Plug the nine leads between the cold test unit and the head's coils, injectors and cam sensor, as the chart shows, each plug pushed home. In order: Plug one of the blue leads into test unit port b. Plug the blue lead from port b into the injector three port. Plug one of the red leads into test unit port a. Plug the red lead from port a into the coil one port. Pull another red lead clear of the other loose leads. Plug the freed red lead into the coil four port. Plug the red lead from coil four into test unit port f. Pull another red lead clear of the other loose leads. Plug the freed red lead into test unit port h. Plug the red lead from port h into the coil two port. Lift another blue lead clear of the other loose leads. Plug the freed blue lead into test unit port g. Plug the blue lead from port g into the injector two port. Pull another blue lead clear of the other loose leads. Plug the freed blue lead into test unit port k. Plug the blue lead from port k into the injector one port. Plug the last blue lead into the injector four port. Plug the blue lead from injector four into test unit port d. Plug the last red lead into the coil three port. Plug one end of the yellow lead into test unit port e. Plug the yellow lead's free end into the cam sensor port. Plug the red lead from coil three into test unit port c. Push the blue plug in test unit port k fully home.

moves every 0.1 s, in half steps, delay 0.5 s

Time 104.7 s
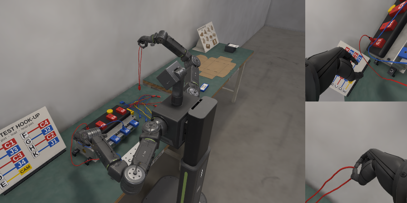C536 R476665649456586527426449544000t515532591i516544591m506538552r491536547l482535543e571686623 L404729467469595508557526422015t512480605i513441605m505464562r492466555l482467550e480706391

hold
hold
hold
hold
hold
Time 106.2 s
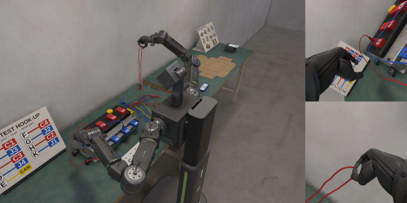C536 R476665649456586527426449544000t515532591i516544591m506538552r491536547l482535543e571686623 L404729467469595508557526422015t512480605i513441605m505464562r492466555l482467550e480706391

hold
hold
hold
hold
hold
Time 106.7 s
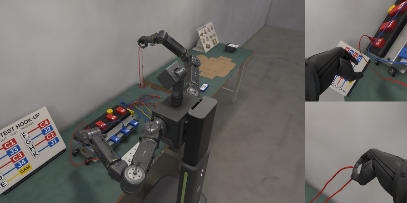C536 R476665649456586527426449544000t515532591i516544591m506538552r491536547l482535543e571686623 L404729467469595508557526422015t512480605i513441605m505464562r492466555l482467550e480706391

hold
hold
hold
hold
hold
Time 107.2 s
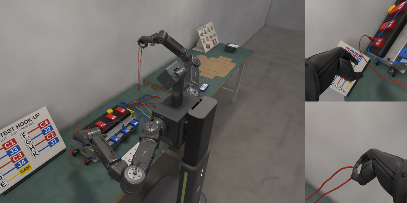C536 R476665649456586527426449544000t515532591i516544591m506538552r491536547l482535543e571686623 L404729467469595508557526422015t512480605i513441605m505464562r492466555l482467550e480706391

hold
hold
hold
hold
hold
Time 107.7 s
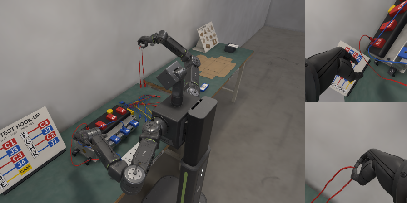C536 R476665649456586527426449544000t515532591i516544591m506538552r491536547l482535543e571686623 L404729467469595508557526422015t512480605i513441605m505464562r492466555l482467550e480706391

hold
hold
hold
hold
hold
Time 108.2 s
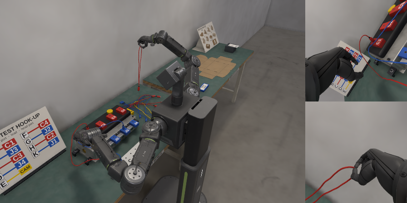C536 R476665649456586527426449544000t515532591i516544591m506538552r491536547l482535543e571686623 L404729467469595508557526422015t512480605i513441605m505464562r492466555l482467550e480706391

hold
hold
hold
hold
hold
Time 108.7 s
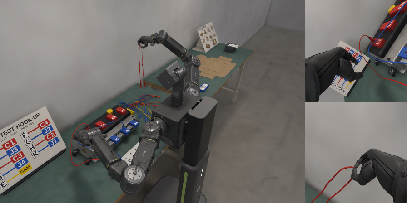C536 R476665649456586527426449544000t515532591i516544591m506538552r491536547l482535543e571686623 L404729467469595508557526422015t512480605i513441605m505464562r492466555l482467550e480706391

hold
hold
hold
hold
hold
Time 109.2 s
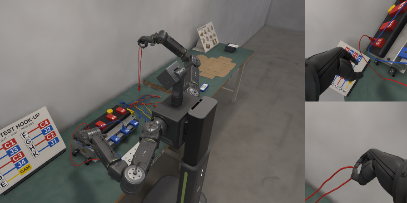C536 R476665649456586527426449544000t515532591i516544591m506538552r491536547l482535543e571686623 L404729467469595508557526422015t512480605i513441605m505464562r492466555l482467550e480706391

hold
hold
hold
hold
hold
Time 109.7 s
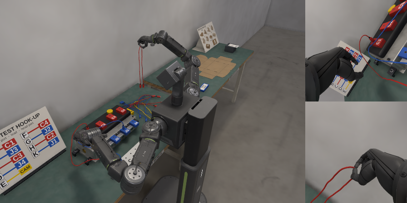C536 R476665649456586527426449544000t515532591i516544591m506538552r491536547l482535543e571686623 L404729467469595508557526422015t512480605i513441605m505464562r492466555l482467550e480706391

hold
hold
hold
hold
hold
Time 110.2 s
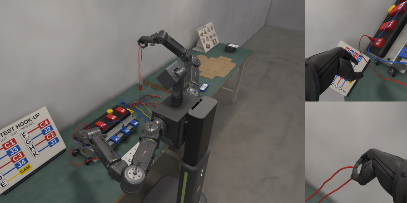C536 R476665649456586527426449544000t515532591i516544591m506538552r491536547l482535543e571686623 L404729467469595508557526422015t512480605i513441605m505464562r492466555l482467550e480706391

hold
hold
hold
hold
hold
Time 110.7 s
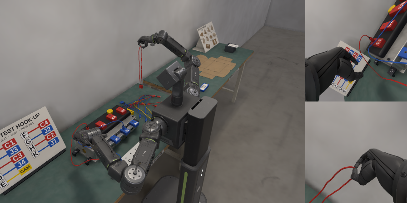C536 R476665649456586527426449544000t515532591i516544591m506538552r491536547l482535543e571686623 L404729467469595508557526422015t512480605i513441605m505464562r492466555l482467550e480706391

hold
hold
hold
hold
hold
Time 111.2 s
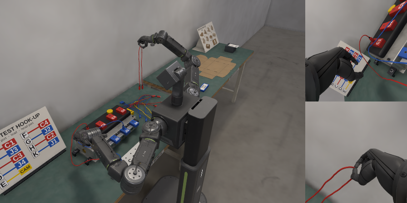C536 R476665649456586527426449544000t515532591i516544591m506538552r491536547l482535543e571686623 L404729467469595508557526422015t512480605i513441605m505464562r492466555l482467550e480706391

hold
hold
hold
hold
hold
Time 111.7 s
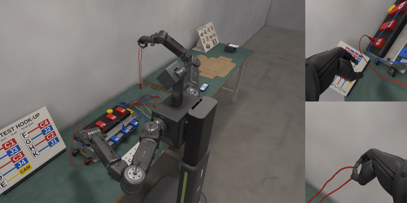C536 R476665649456586527426449544000t515532591i516544591m506538552r491536547l482535543e571686623 L404729467469595508557526422015t512480605i513441605m505464562r492466555l482467550e480706391

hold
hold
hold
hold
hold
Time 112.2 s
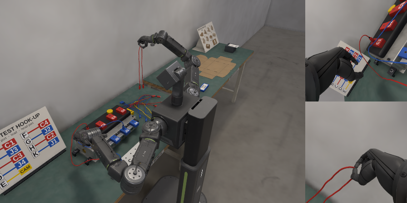C536 R476665649456586527426449544000t515532591i516544591m506538552r491536547l482535543e571686623 L404729467469595508557526422015t512480605i513441605m505464562r492466555l482467550e480706391

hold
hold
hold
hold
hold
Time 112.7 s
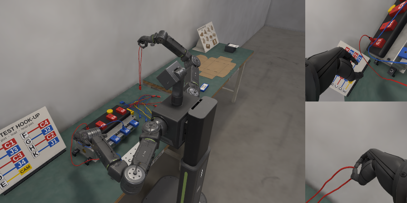C536 R476665649456586527426449544000t515532591i516544591m506538552r491536547l482535543e571686623 L404729467469595508557526422015t512480605i513441605m505464562r492466555l482467550e480706391

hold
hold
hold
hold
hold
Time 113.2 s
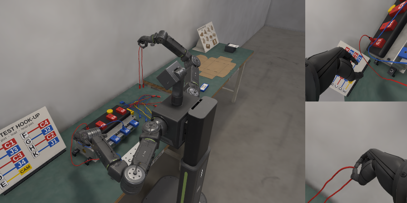C536 R476665649456586527426449544000t515532591i516544591m506538552r491536547l482535543e571686623 L404729467469595508557526422015t512480605i513441605m505464562r492466555l482467550e480706391

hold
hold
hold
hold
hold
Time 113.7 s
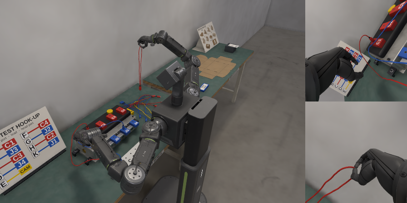C536 R476665649456586527426449544000t515532591i516544591m506538552r491536547l482535543e571686623 L404729467469595508557526422015t512480605i513441605m505464562r492466555l482467550e480706391

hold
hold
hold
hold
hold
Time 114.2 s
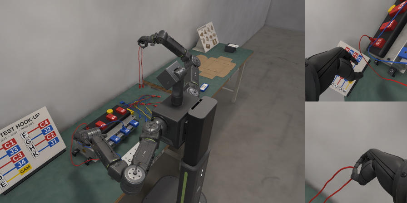C536 R476665649456586527426449544000t515532591i516544591m506538552r491536547l482535543e571686623 L404729467469595508557526422015t512480605i513441605m505464562r492466555l482467550e480706391

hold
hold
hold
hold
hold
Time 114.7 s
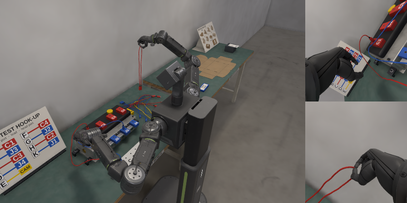C536 R476665649456586527426449544000t515532591i516544591m506538552r491536547l482535543e571686623 L404729467469595508557526422015t512480605i513441605m505464562r492466555l482467550e480706391

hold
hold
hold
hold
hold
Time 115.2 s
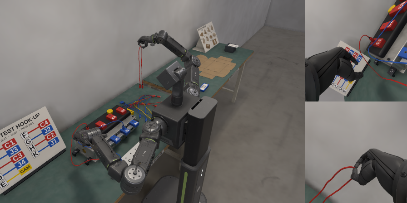C536 R476665649456586527426449544000t515532591i516544591m506538552r491536547l482535543e571686623 L404729467469595508557526422015t512480605i513441605m505464562r492466555l482467550e480706391

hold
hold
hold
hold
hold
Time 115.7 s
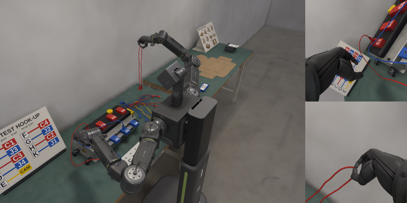C536 R476665649456586527426449544000t515532591i516544591m506538552r491536547l482535543e571686623 L404729467469595508557526422015t512480605i513441605m505464562r492466555l482467550e480706391

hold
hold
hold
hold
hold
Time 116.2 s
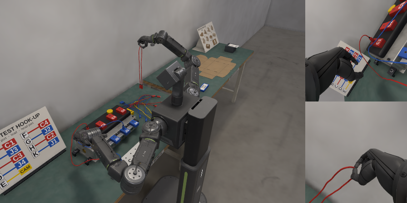C536 R476665649456586527426449544000t515532591i516544591m506538552r491536547l482535543e571686623 L404729467469595508557526422015t512480605i513441605m505464562r492466555l482467550e480706391

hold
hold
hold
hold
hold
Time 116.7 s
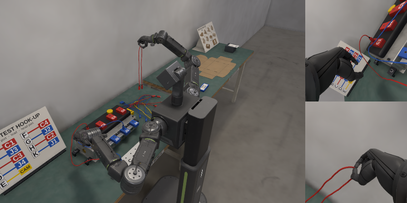C536 R476665649456586527426449544000t515532591i516544591m506538552r491536547l482535543e571686623 L404729467469595508557526422015t512480605i513441605m505464562r492466555l482467550e480706391

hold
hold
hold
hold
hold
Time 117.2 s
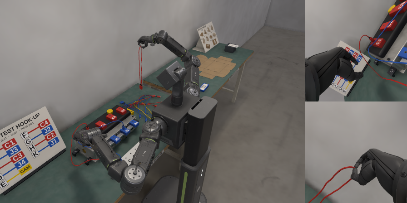C536 R476665649456586527426449544000t515532591i516544591m506538552r491536547l482535543e571686623 L404729467469595508557526422015t512480605i513441605m505464562r492466555l482467550e480706391

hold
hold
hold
R485510505498498499500
R467520515
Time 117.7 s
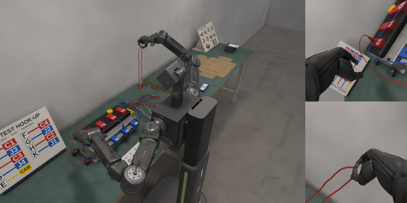C536 R476665649456586527426449544000t515532591i516544591m506538552r491536547l482535543e571686623 L404729467469595508557526422015t512480605i513441605m505464562r492466555l482467550e480706391

R444536526498496496500
R429546534496494495500
R417556538497492493500
R413564542495492492500
R416576540496490491500e432512500
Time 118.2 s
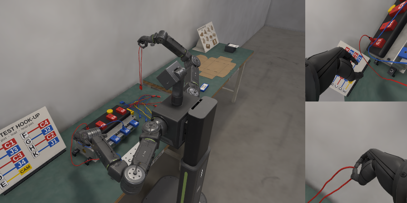C536 R475666649457586526426449544000t515532591i516544591m506538552r491536547l482535543e570686623 L404729467469595508557526422015t512480605i513441605m505464562r492466555l482467550e480706391

R426588536495490490500e436518500
R445602527496488488500e457522501
R465612518494488487500
R486620510495488485500
R502622504493488484500
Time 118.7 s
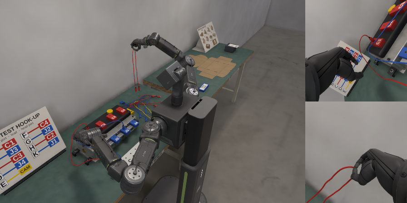C536 R460676656460589521422454542000t515532591i516544591m506538552r491536547l482535543e557688624 L404729467469595508557526422015t512480605i513441605m505464562r492466555l482467550e480706391

R526618500493486484500
R549610497492486486500
R571600495494486487500
R587590493496486488500
R594584493496484488500
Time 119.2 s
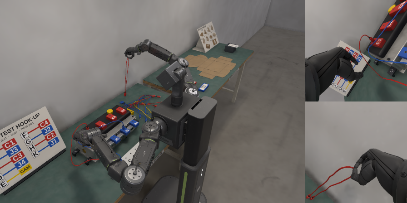C536 R450698661467593514414464537000t515532591i516544591m506538552r491536547l482535543e552694625 L404729467469595508557526422015t512480605i513441605m505464562r492466555l482467550e480706391

R597582492496484488500
R597580492496484488500
R597580492496486488500e581518487
R597580492497486486500
R597580492497486486500
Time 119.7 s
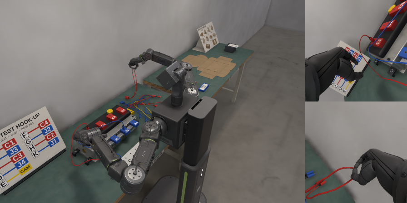C536 R462720660475596508408474529000t515532591i516544591m506538552r491536547l482535543e565703627 L404729467469595508557526422015t512480605i513441605m505464562r492466555l482467550e480706391

R597580492498488487500
R597580492497488489500
R597580492497490489500
R597580492496490488500
R597580492497490486500
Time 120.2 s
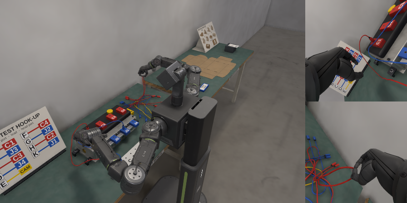C536 R482737658482598504404482520000t515532591i516544591m506538552r491536547l482535543e581708624 L404729467469595508557526422015t512480605i513441605m505464562r492466555l482467550e480706391

R597582492498492487500
R597580492498494487500
R597580492498498487500
R598580490499498490500
R595580491500500493500
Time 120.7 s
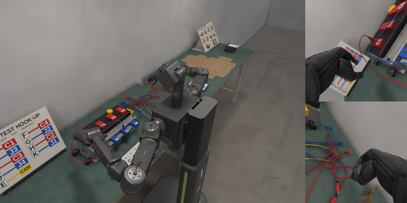C536 R501754656490600501401490513000t515532591i516544591m506538552r491536547l482535543e595710619 L404729467469595508557526422015t512480605i513441605m505464562r492466555l482467550e480706391

R592578492499500494500
R588572491
R577562494
R563550494
R540532497t500507495i501495495m500499502r500500501l500500501
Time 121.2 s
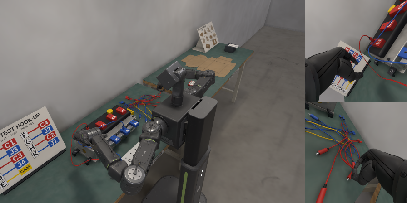C536 R521771655498600500400498510000t515532591i516544591m506538552r491536547l482535543e605710613 L404729467469595508557526422015t512480605i513441605m505464562r492466555l482467550e480706391

R521516497t499495499i499507499m500498506r500498505l501498504
Rt499487500i498516500m499500507r500498507l500499505
R503500499t499485502i498517501m499500506r500499506l501498506
Rm500500505
Rt500496500i500504500m500500503r500500502
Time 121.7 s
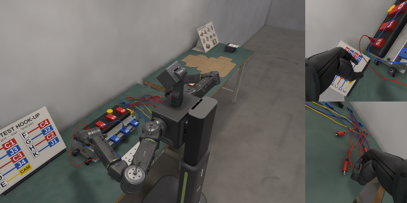C536 R537784653500600500400500510000t515532591i516544591m506538552r491536547l482535543e610709609 L404729467469595508557526422015t512480605i513441605m505464562r492466555l482467550e480706391

Rl500500501
hold
hold
R501496498
R501478498
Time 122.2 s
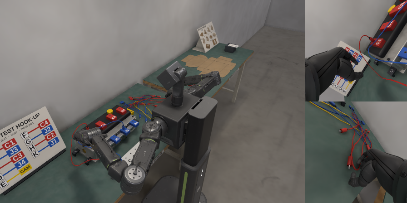C536 R539786653500600500400500510019t514517592i514562591m505536562r491534554l482533549e611709609 L404729467469595508557526422015t512480605i513441605m505464562r492466555l482467550e480706391

R501458498
R501436498e521498485
R500426500
R502424501
R501432498
